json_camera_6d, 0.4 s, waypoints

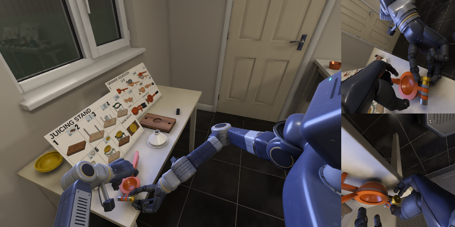R -138 327 645, -98 16 9, 18 94 30, 29, tips 15 24 124, 24 69 126, 6 68 124, -10 40 66, -21 39 59. L -174 266 662, -10 64 76, -76 44 -48, 44, tips 15 -6 125, 15 -87 126, 7 -43 74, -10 -40 66, -21 -40 59. Base. Camera 671, -3 -82 -57
{"right": {"position": [-0.138, 0.327, 0.645], "rotation": [0.039, -0.307, 0.951, 0.178, 0.939, 0.296], "gripper": 0.029, "thumb": [0.015, 0.024, 0.124], "index": [0.024, 0.069, 0.126], "middle": [0.006, 0.068, 0.124], "ring": [-0.010, 0.040, 0.066], "little": [-0.021, 0.039, 0.059]}, "left": {"position": [-0.174, 0.266, 0.662], "rotation": [0.642, 0.627, -0.441, -0.759, 0.442, -0.477], "gripper": 0.044, "thumb": [0.015, -0.006, 0.125], "index": [0.015, -0.087, 0.126], "middle": [0.007, -0.043, 0.074], "ring": [-0.010, -0.040, 0.066], "little": [-0.021, -0.040, 0.059]}, "base": [0.000, 0.000, 0.000]}

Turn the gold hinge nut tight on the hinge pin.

{"right": {"position": [-0.138, 0.327, 0.646], "rotation": [0.039, -0.309, 0.950, 0.177, 0.938, 0.298], "gripper": 0.031, "thumb": [0.014, 0.024, 0.124], "index": [0.024, 0.069, 0.125], "middle": [0.007, 0.071, 0.125], "ring": [-0.010, 0.040, 0.065], "little": [-0.021, 0.039, 0.059]}, "left": {"position": [-0.182, 0.269, 0.645], "rotation": [0.821, 0.449, -0.353, -0.571, 0.655, -0.495], "gripper": 0.022, "thumb": [0.015, -0.021, 0.125], "index": [0.015, -0.073, 0.126], "middle": [0.007, -0.044, 0.073], "ring": [-0.010, -0.040, 0.066], "little": [-0.021, -0.040, 0.059]}, "base": [0.000, 0.000, 0.000]}
